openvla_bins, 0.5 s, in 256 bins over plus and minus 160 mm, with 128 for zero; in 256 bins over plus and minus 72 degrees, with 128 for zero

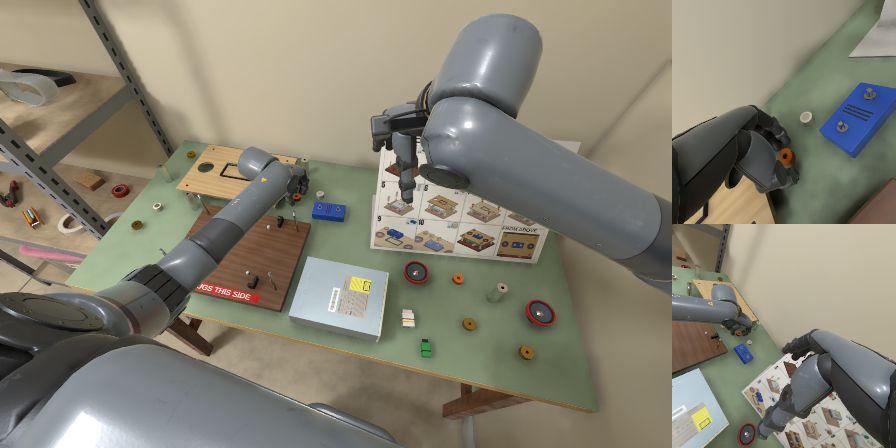R 93 -89 473, 1 60 80, -19 -78 59, 96, tips 17 -13 122, 29 106 123, 6 107 125, -18 107 121. L -116 -84 884, 0 61 80, -42 72 -55, 36, tips 17 -20 123, 26 -73 125, 6 -73 124, -13 -40 67. Base. Camera 1493, 0 -60 -80

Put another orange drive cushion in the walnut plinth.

128 128 128 128 128 128 255 128 128 128 128 128 128 128 128 128 128 128 128 128 124 125 128 128 128 58 128 122 128 127 136 128 128 134 128 128 128 128 128 128 128
